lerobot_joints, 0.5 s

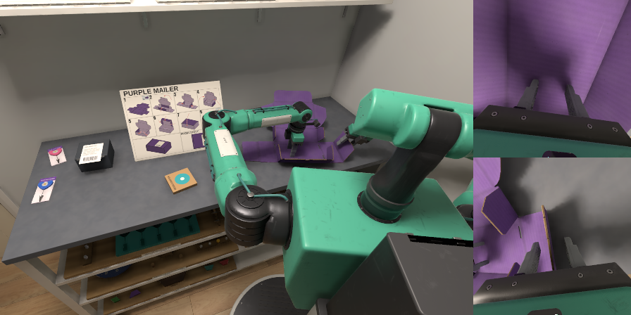R joints 93 47 -98 98 -90 58 -132, 664 -192 48, 28 32 -91, 11 -95 -30, 44. L joints 86 21 -91 86 86 -88 -18, 628 53 15, 0 0 -100, -99 -13 0, 48. Torso joints 509. Base. Camera -259 271 747, 74 3 -67, 8 -100 4
{"right_j1.pos": 92.8, "right_j2.pos": 47.2, "right_j3.pos": -98.4, "right_j4.pos": 98.2, "right_j5.pos": -90.3, "right_j6.pos": 58.3, "right_j7.pos": -132.2, "right_grip.pos": 40, "left_j1.pos": 85.8, "left_j2.pos": 21.4, "left_j3.pos": -90.6, "left_j4.pos": 85.8, "left_j5.pos": 85.9, "left_j6.pos": -87.6, "left_j7.pos": -18.0, "left_grip.pos": 44, "t1.pos": 509.3, "forward.pos": 0.0, "left.pos": 0.0, "turn_left.pos": 0.0}

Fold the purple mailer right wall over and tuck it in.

{"right_j1.pos": 93.5, "right_j2.pos": 47.1, "right_j3.pos": -98.7, "right_j4.pos": 97.8, "right_j5.pos": -89.2, "right_j6.pos": 58.5, "right_j7.pos": -132.8, "right_grip.pos": 0, "left_j1.pos": 85.3, "left_j2.pos": 21.2, "left_j3.pos": -91.3, "left_j4.pos": 85.9, "left_j5.pos": 85.4, "left_j6.pos": -86.5, "left_j7.pos": -17.5, "left_grip.pos": 44, "t1.pos": 504.6, "forward.pos": 0.0, "left.pos": 0.2, "turn_left.pos": 0.0}
